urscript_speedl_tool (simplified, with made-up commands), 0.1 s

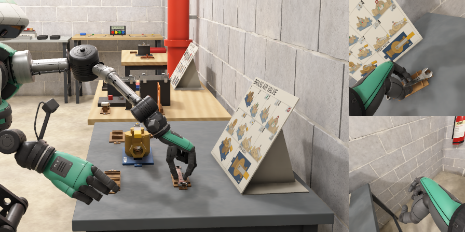R -134 395 1161, 62 60 51, 64 0 -77, 25, tips 16 19 106, 16 75 108, 6 43 74, -10 40 66, -21 39 60. L 23 514 1618, 1 100 0, -99 1 -10, 9, tips 14 -32 124, 24 -55 125, 6 -55 125, -10 -43 56, -22 -42 51. Base. Camera 534, 0 20 98, 100 0 0

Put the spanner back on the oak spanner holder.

right: speedl(in_tool([0.000, 0.000, 0.000, 0.00, 0.00, 0.00]), a=5)
right: rq_move(188)
right: set_thumb([0.000, 0.000, 0.000])
right: set_index([0.000, 0.000, 0.000])
right: set_middle([0.000, 0.000, 0.000])
right: set_ring([0.000, 0.000, 0.000])
right: set_little([0.000, 0.000, 0.000])
left: speedl(in_tool([0.006, 0.002, -0.001, 0.00, 0.00, -0.03]), a=5)
left: rq_move(227)
left: set_thumb([-0.002, 0.038, 0.006])
left: set_index([0.001, -0.016, 0.005])
left: set_middle([0.001, -0.016, 0.005])
left: set_ring([0.000, 0.000, 0.000])
left: set_little([0.000, 0.000, 0.000])
set_base([0.000, 0.000, 0.00])
